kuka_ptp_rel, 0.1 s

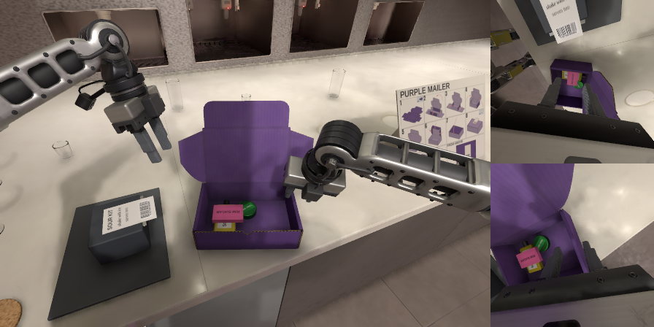R joints 69 40 -76 107 -124 81 -104, 498 -135 120, 38 7 -92, -17 -98 -15, 40. L joints 86 34 -71 73 -84 100 -59, 526 174 232, -8 -24 -97, 99 -15 -5, 41. Torso joints 473. Base. Head -1 38. Camera 126 -2 508, 79 -1 -62, -2 -100 0

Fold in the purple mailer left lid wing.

R: PTP_REL {A1 0.56, A2 -0.53, A3 1.50, A4 -2.29, A5 3.37, A6 0.94, A7 0.98}
L: PTP_REL {A1 0.57, A2 -1.27, A3 0.23, A4 -3.33, A5 0.43, A6 0.12, A7 2.06}
